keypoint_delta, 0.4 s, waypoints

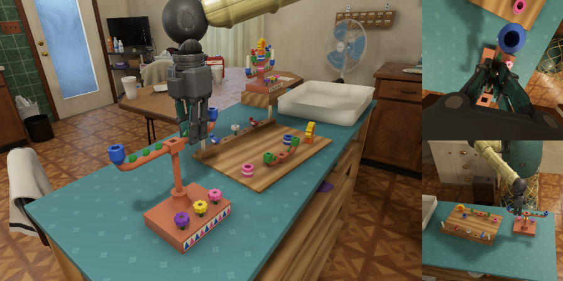R -51 239 536, -1 100 0, 74 1 -67, 15. Camera 436, -2 44 90, 100 5 0

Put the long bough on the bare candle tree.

R501548501503500495495500502
